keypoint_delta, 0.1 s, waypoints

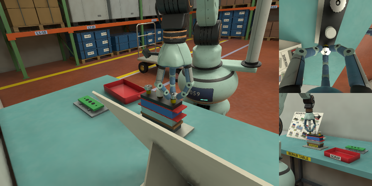R 86 219 450, 0 100 0, 91 0 42, 20, tips 0 -18 146, 16 10 146, -15 9 145. Base. Camera 357, -3 42 91, 100 7 0

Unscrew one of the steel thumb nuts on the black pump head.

R500498500510501495492501507t500525484i470479475m531485477 B500499500
